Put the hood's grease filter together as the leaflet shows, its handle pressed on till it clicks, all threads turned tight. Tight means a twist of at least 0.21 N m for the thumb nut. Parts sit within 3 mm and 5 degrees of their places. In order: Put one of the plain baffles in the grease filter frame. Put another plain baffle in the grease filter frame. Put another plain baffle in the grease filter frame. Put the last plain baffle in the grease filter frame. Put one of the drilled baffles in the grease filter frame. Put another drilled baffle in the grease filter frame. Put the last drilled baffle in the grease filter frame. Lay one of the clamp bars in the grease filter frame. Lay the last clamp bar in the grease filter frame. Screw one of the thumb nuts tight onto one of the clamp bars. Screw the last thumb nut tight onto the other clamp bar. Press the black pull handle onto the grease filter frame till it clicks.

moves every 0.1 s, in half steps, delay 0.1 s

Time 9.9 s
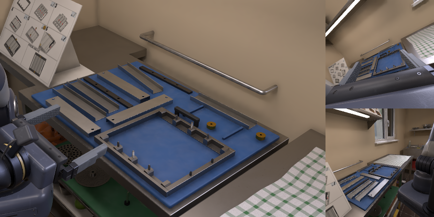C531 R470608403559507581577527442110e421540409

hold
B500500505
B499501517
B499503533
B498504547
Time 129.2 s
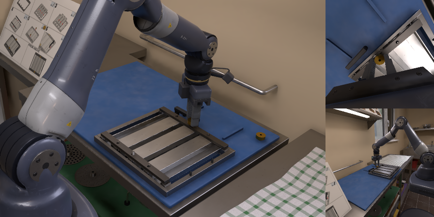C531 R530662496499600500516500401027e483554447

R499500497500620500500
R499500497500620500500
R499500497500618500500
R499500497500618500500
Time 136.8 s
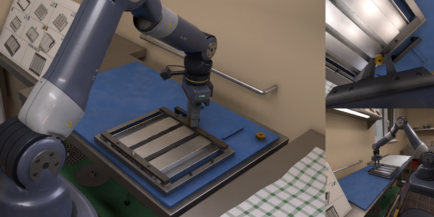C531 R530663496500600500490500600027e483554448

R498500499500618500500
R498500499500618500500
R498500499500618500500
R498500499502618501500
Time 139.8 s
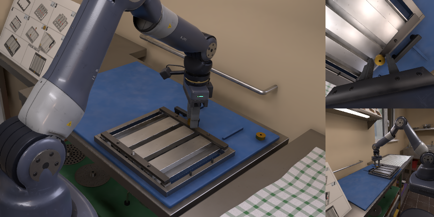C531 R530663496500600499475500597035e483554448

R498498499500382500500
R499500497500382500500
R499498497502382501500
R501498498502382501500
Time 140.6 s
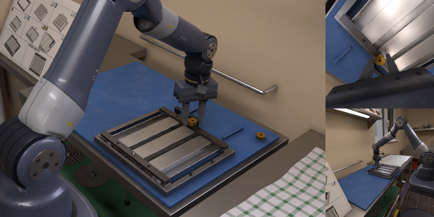C531 R530663496500600500410500457035e483554448

R500498500500382500500
R501498498500382500500
R499498497500380500500
R499498497502380501500
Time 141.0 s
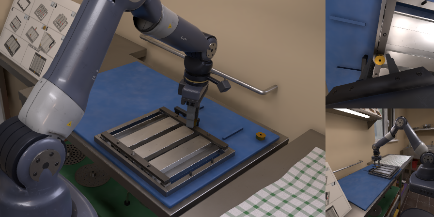C531 R530663497500600500488500401035e483554448

R499500497502390501481
R499500497501430498500
R499498497501474498500
R498498499
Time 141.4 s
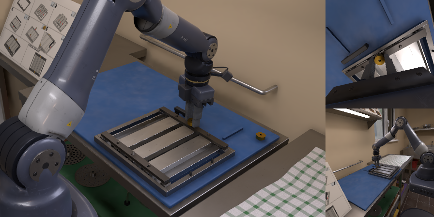C531 R530663496500600500548500412027e483554448

hold
hold
R498498499500550500500
R498498499500600500500
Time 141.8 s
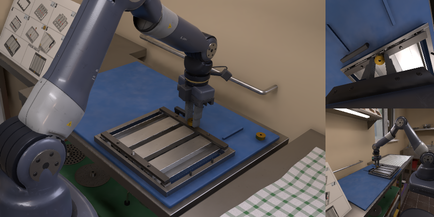C531 R530663496500600500546500411027e483554448

R498498499500616500500
R498498499500618500500
R499498497500618500500
R499498497500620500500
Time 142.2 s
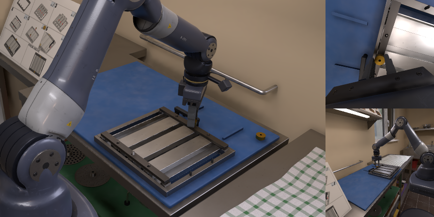C531 R530663496500600500462500407027e483554448

R499498497500620500500
R499498497500620500500
R499498497500620500500
R499498497500616500500
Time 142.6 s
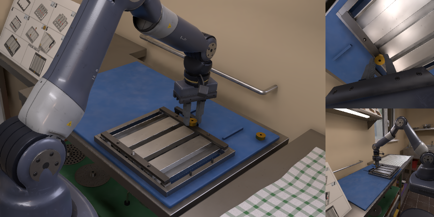C531 R530663496500600500404500471027e483554448

R499498497500616500500
R499498497500618500500
R499498497500620500500
R498500499500620500500
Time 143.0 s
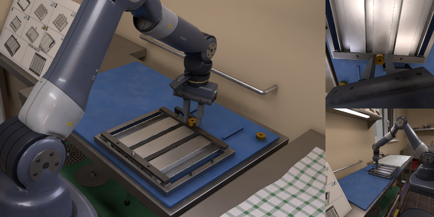C531 R530663496500600499417500555027e483554448

R498500499500618500500
R498500499502620501500
R499500497500618500500
R498500499500620500500
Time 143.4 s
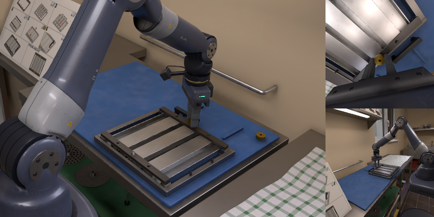C531 R530663496500600499490501600027e483554448

R498500499500620500500
R498500499500618500500
R498500499500616500500
R498500499500620500500
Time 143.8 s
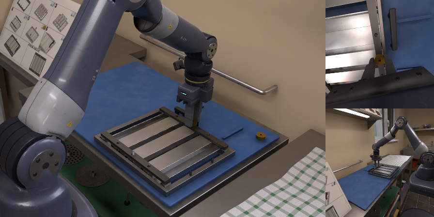C531 R530663496500600499571501570027e483554448

R498500499500618500500
R498500499500620500500
R498500499500618500500
R498500499500610500510
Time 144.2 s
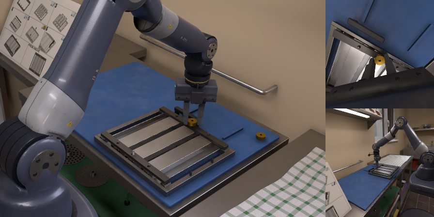C531 R530663496500600500599500489027e483554448

R498500499500568500508
R498498499500526500500
R499498497
hold
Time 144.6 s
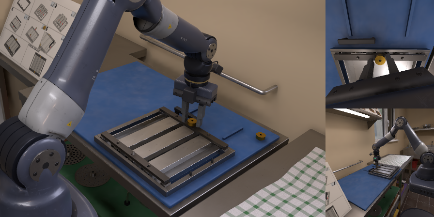C531 R530664497499600500586500450035e483554448

hold
hold
R501498498500454500500
R501498498500410500500
R499498497502392501500
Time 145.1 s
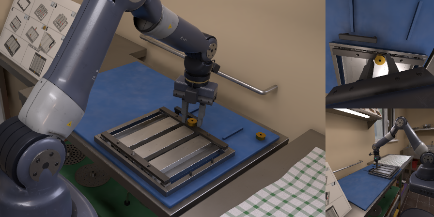C531 R530663496499600500596500471035e483554448

R498500499502392501500
R499500497500392500500
R499498497501392498500
R498498499500392500500
